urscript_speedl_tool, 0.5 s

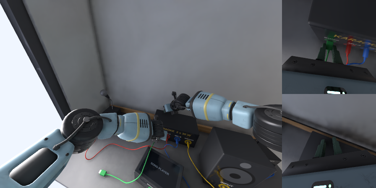R 195 444 561, -15 78 60, 97 0 25, 23. L 106 540 416, 16 86 48, 94 1 -33, 20. Base. Camera 1365, 0 47 88, 100 0 0

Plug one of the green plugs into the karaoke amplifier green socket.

speedl(in_tool([0.000, -0.001, 0.001, 0.00, 0.00, 0.00]), a=5) # right
rq_move(200) # right
speedl(in_tool([0.007, -0.001, 0.004, 0.00, 0.00, 0.00]), a=5) # left
rq_move(255) # left
set_base([0.000, 0.000, 0.000])
